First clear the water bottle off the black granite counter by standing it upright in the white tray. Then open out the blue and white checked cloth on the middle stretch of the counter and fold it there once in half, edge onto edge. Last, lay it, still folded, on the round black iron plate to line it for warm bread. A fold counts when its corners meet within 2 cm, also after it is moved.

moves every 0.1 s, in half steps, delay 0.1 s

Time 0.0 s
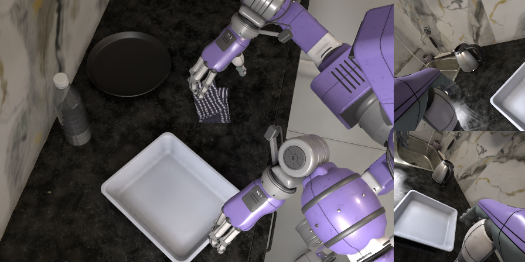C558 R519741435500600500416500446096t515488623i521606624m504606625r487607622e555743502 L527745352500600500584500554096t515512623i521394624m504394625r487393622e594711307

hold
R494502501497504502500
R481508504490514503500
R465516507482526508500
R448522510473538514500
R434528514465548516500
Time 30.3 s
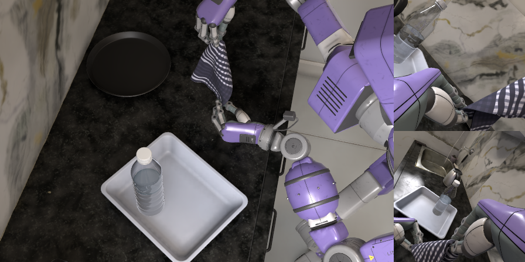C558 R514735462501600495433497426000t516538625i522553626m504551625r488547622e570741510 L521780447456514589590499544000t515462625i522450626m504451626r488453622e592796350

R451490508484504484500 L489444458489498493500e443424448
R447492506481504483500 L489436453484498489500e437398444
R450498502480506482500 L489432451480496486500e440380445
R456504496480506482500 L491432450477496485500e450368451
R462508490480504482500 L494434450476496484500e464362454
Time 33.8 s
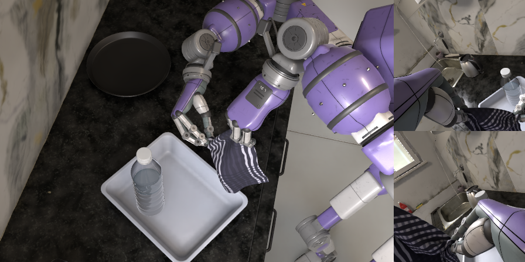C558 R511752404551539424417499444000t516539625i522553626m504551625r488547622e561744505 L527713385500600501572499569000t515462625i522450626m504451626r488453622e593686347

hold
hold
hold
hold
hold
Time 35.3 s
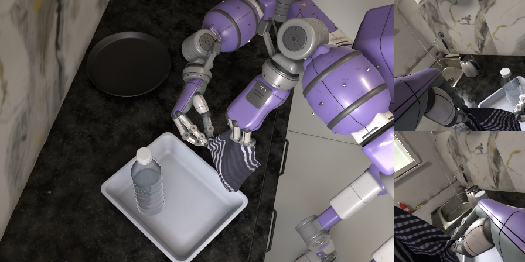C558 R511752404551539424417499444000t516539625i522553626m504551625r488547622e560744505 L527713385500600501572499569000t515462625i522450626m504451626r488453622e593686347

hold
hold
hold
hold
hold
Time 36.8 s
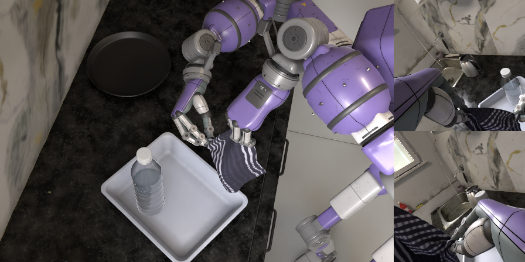C558 R511753404551539424417499444000t516539625i522553626m504551625r487547622e561744505 L527713385500600501572499569000t515462625i522450626m504451626r488453622e593686347

R478496553t500480500i499521500m500522501r499524500
R469492569t500477500i499519500m500517500r500526500
R469490574t500484500i500515499m500513500r501516499
R473492565r501507499
R480494549
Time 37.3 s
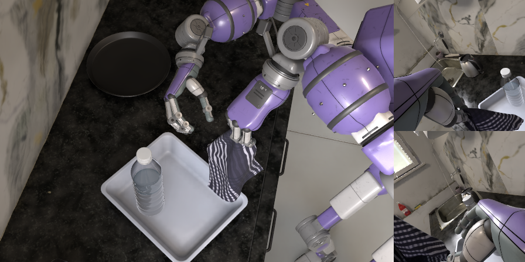C558 R506752417551539424417499444040t515518625i521574626m504573625r487576622e564745507 L527713385500600501572499569000t515462625i522450626m504451626r488453622e593686347

R489496525i500501500
hold
hold
R500500500
hold
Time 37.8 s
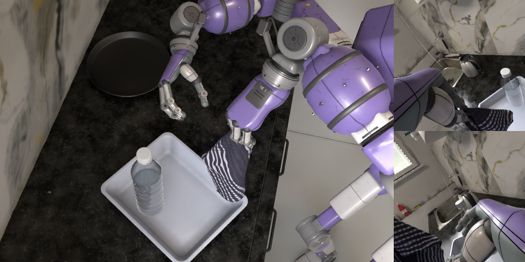C558 R503751424551539424417499444046t515516625i521577625m504577626r487577622e564746507 L527713385500600501572499569000t515462625i522450626m504451626r488453622e593686347

hold
hold
hold
hold
hold
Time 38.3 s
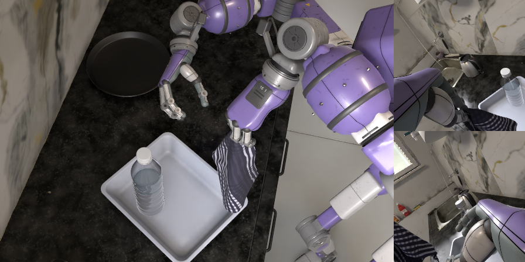C558 R503751424551539424417499444046t515516625i521577625m504577626r487577622e564746507 L527713385500600501572499569000t515462625i522450626m504451626r488453622e593686347

hold
hold
hold
hold
hold
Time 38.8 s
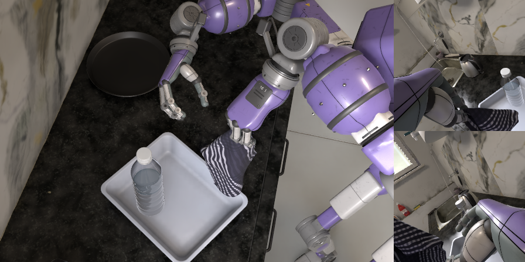C558 R503751424551539424417499444046t515516625i521577625m504577626r487577622e564746507 L527713385500600501572499569000t515462625i522450626m504451626r488453622e593686347

hold
hold
hold
hold
hold
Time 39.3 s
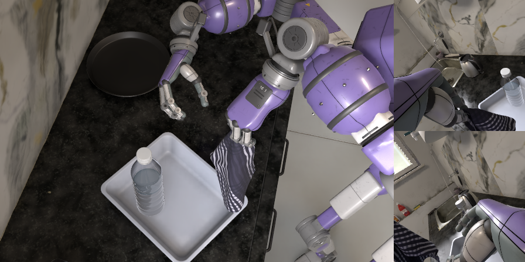C558 R503751424551539424417499444046t515516625i521577625m504577626r487577622e564746507 L527713385500600501572499569000t515462625i522450626m504451626r488453622e593686347

hold
hold
hold
hold
hold
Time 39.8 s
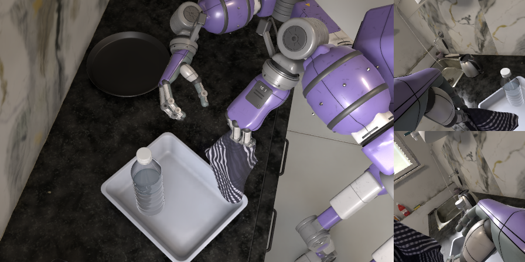C558 R503751424551539424417499444046t515516625i521577625m504577626r487577622e564746507 L527713385500600501572499569000t515462625i522450626m504451626r488453622e593686347

hold
hold
hold
hold
hold
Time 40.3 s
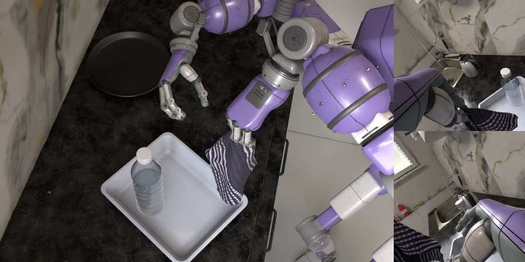C558 R503751424551539424417499444046t515516625i521577625m504577626r487577622e564746507 L527713385500600501572499569000t515462625i522450626m504451626r488453622e593686347

hold
hold
hold
hold
hold
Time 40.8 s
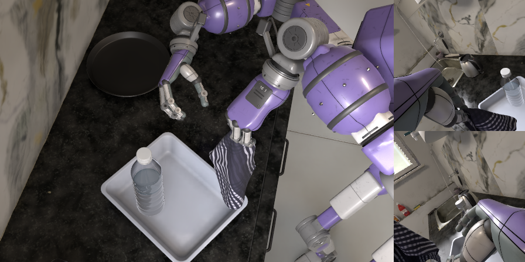C558 R503751424551539424417499444046t515516625i521577625m504577626r487577622e564746507 L527713385500600501572499569000t515462625i522450626m504451626r488453622e593686347

hold
hold
hold
hold
hold
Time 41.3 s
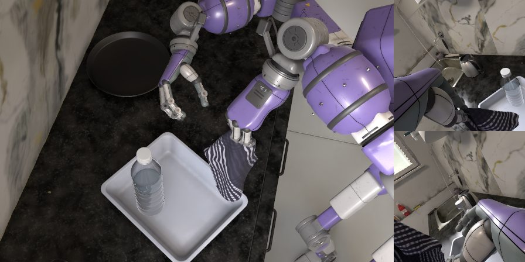C558 R503751424551539424417499444046t515516625i521577625m504577626r487577622e564746507 L527713385500600501572499569000t515462625i522450626m504451626r488453622e593686347

hold
hold
hold
hold
hold
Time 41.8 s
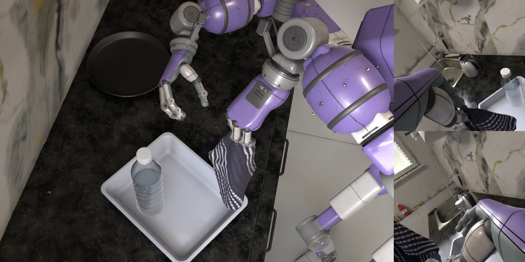C558 R503751424551539424417499444046t515516625i521577625m504577626r487577622e564746507 L527713385500600501572499569000t515462625i522450626m504451626r488453622e593686347

hold
hold
hold
hold
hold
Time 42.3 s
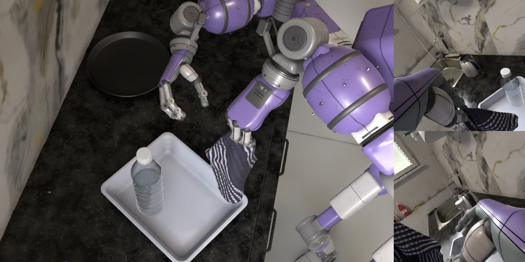C558 R503751424551539424417499444046t515516625i521577625m504577626r487577622e564746507 L527713385500600501572499569000t515462625i522450626m504451626r488453622e593686347

hold
hold
hold
hold
hold
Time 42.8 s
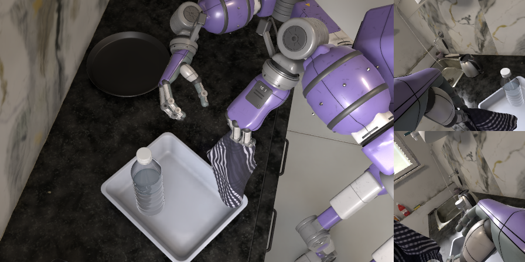C558 R503751424551539424417499444046t515516625i521577625m504577626r487577622e564746507 L527713385500600501572499569000t515462625i522450626m504451626r488453622e593686347

hold
hold
hold
hold
hold
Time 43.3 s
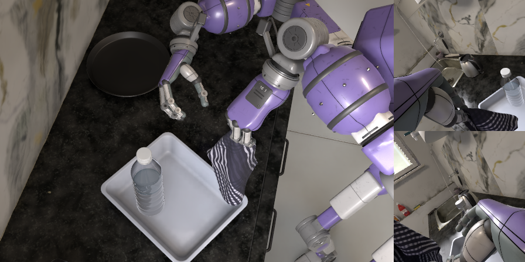C558 R503751424551539424417499444046t515516625i521577625m504577626r487577622e564746507 L527713385500600501572499569000t515462625i522450626m504451626r488453622e593686347

hold
hold
hold
hold
hold
